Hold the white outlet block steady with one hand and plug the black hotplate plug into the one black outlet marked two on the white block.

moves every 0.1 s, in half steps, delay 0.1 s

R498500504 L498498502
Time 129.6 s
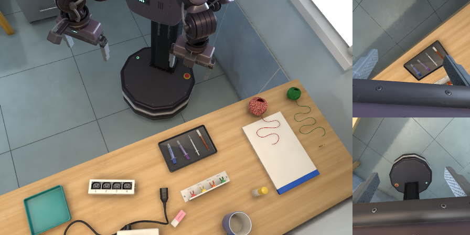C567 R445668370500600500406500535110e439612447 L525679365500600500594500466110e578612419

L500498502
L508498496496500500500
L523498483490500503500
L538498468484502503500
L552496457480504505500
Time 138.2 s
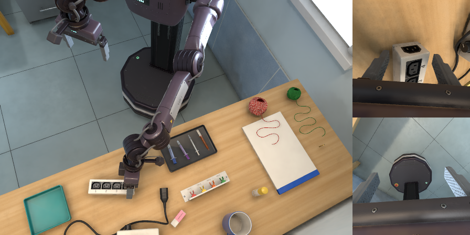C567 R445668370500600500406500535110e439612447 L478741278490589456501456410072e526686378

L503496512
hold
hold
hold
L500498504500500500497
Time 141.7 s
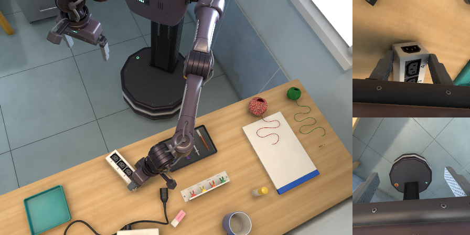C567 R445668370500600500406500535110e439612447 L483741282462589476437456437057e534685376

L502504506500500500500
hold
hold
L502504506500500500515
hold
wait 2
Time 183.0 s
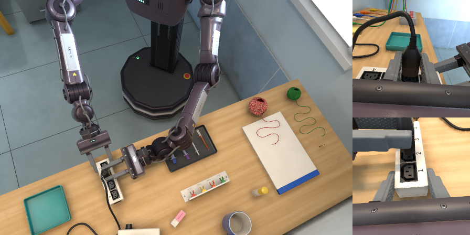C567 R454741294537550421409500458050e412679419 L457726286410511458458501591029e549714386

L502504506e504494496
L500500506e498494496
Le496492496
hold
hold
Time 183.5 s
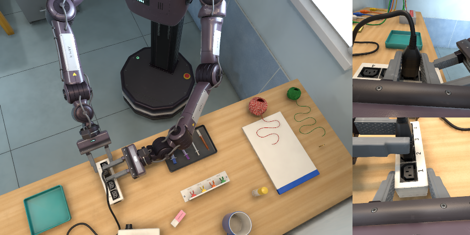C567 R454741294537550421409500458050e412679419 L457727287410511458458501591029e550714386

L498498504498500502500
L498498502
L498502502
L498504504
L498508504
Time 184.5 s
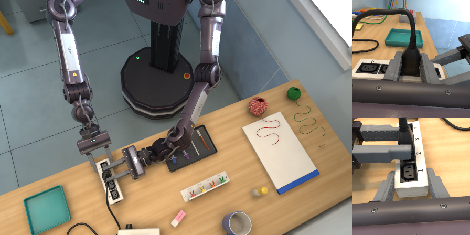C567 R454741294536550422409500458050e412679419 L457731286410510458458501591029e549715386

hold
L500514504
L500528504500500498500
L500534504502500496500
L500538502504498492500
hold
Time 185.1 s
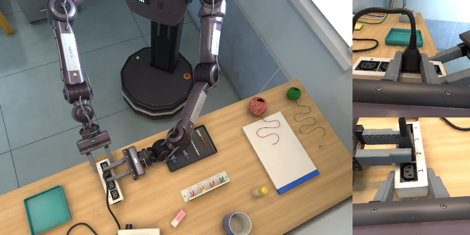C567 R454741294536550422409500458050e413679419 L457732286410508458458501591029e548714386

hold
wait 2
L500514504502500496500
L500502504502500498500
L500496504
L500492504500500500500
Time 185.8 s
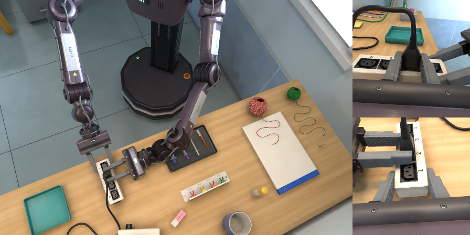C567 R454741294536550422409500458050e413679419 L457733286410510458458501591029e549715386

hold
hold
hold
R496500504498502500516 L500492504498500500519
hold
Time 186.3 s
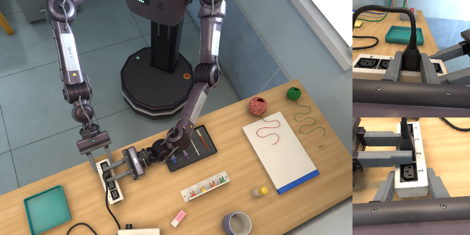C567 R454741294536550421409500458050e412679419 L457733286410510458458501591029e549715386

R496500506500500500500
hold
R500496504
hold
hold
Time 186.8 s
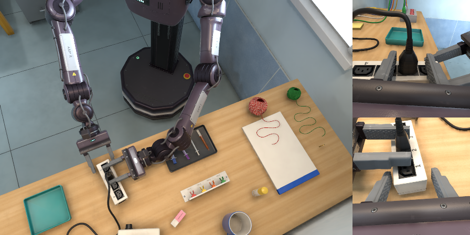C567 R454741294536550421409500458066e412679419 L457732286410510458457501590048e549715386

hold
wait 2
L502498504500500500508
L506498504
L512496505
L516494507
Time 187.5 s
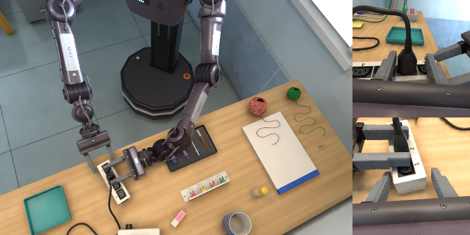C567 R454741294536550421409500458066e412679419 L458732286410510458458501591056e550715386

L525494511
L533492514
L537480516
L537468518
L535454518
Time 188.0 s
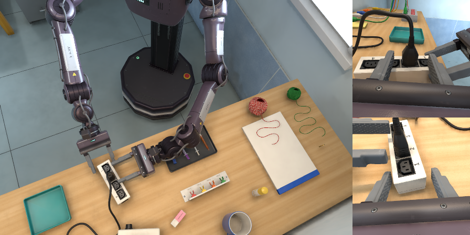C567 R454741294536550421409500458066e412679419 L467728289410510457457501590056e559718390

L529446516
L519454511
L510468507
L504482506
L500492504
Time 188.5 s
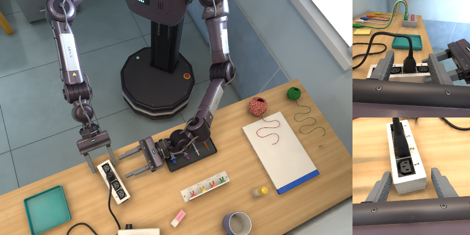C567 R454741294536550421409500458066e412679419 L472719291410510458457501590056e565717391

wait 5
L498498502
hold
hold
hold
R498494508500500500512
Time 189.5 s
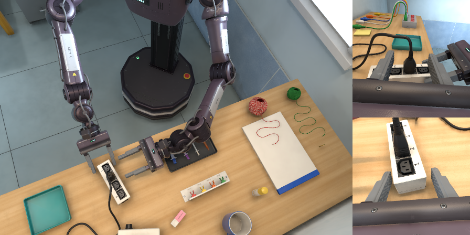C567 R454741294536550421409500458066e412679419 L472718291410510458458501591056e565717391

R495488514
R491480523
R488472529
R484458533
R484448537e463464522
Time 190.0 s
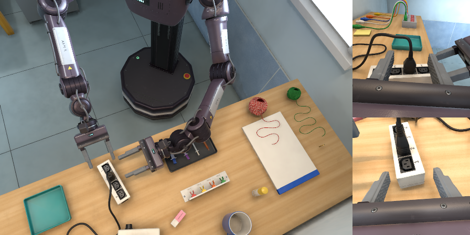C567 R451735300536550421409500458078e404673423 L472718291410510458458501591056e565717391

R486440535e467458524
R486436531e475460519
R489448525e483468517
R493468516
R496484508
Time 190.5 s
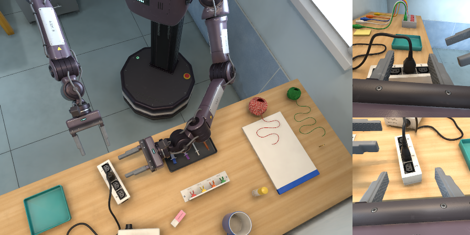C567 R448721307536550421409500458078e396663429 L472718291410510458458501591056e565717391

R498494504
hold
hold
L500498504
hold
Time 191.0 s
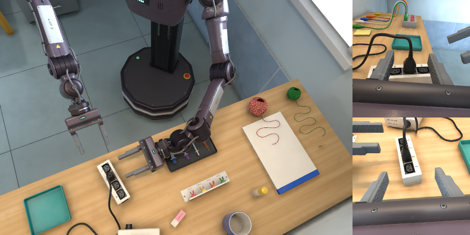C567 R448721307536550421409500458078e396663430 L472719291410510458458501591056e565717391

R500498502
hold
R500498502
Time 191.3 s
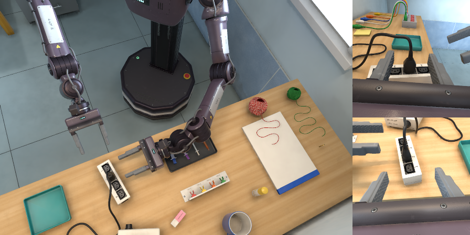C567 R448721307536550421409500458078e396663430 L472719291410510458458501591056e565717391

hold
hold
hold
hold
hold
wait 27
done
